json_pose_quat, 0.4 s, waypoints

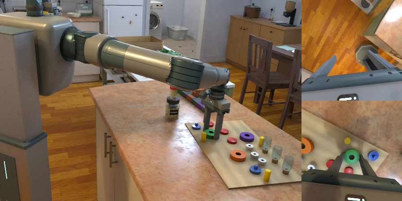R 298 -701 22, 0 0 -100, 59 81 0, 60. L 457 311 306, 0 0 -100, 0 -100 0, 128. Base. Camera -928 -935 668, 85 36 -39, 41 -91 5
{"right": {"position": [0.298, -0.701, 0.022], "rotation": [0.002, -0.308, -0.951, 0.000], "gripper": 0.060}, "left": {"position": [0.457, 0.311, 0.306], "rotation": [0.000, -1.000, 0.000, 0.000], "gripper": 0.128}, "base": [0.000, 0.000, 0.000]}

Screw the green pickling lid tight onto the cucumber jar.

{"right": {"position": [0.310, -0.695, 0.046], "rotation": [0.002, -0.308, -0.952, 0.000], "gripper": 0.050}, "left": {"position": [0.458, 0.311, 0.306]}}
